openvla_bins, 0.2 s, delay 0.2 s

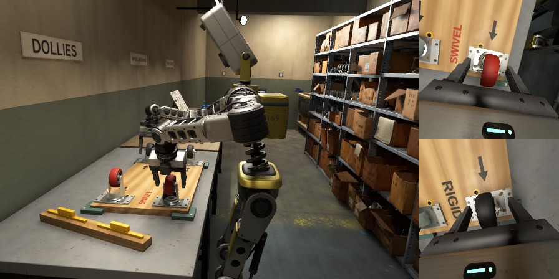R -295 61 1470, -5 99 -9, -100 -5 7, 80. L -131 146 1000, 1 80 60, 99 5 -9, 78. Base. Camera 470, 3 -97 -22

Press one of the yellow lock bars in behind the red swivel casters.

129 112 130 128 128 128 185 124 114 112 126 114 125 181 128 128 128
